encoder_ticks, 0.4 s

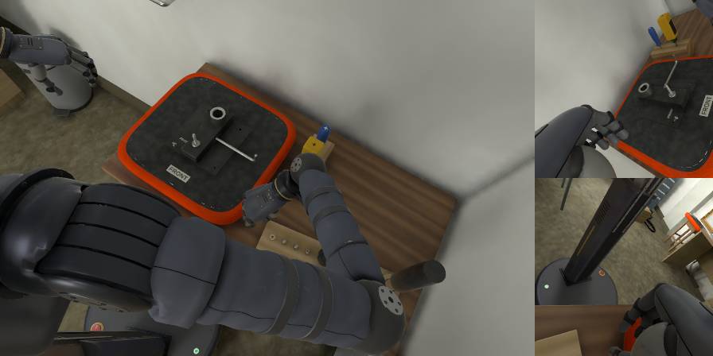R joints -6 65 -24 103 94 -79 -110, 271 -340 115, 0 1 -100, -54 84 1, 9, tips 15 30 124, 15 65 125, 6 43 74, -10 40 66, -22 39 60. L joints 21 39 -23 125 60 -77 -11, 441 132 300, 6 -9 -99, -54 84 -10, 61, tips 15 -9 125, 21 -85 126, 4 -85 125, -12 -86 122, -27 -88 109. Torso joints 839. Base. Camera 22 -361 902, 43 3 -90, 19 -98 6
1976,2786,1776,3221,3119,1154,798,9,15,30,124,15,65,125,6,43,74,-10,40,66,-22,39,60,2282,2494,1783,3472,2732,1170,1921,61,15,-9,125,21,-85,126,4,-85,125,-12,-86,122,-27,-88,109,839,0,0,2048

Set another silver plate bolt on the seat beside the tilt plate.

1934,2789,1794,3060,3156,1171,635,9,15,30,124,15,64,125,6,43,74,-10,40,66,-21,39,60,2281,2495,1783,3472,2732,1170,1921,61,15,-9,125,21,-86,126,4,-85,125,-12,-86,122,-27,-88,109,839,0,0,2048
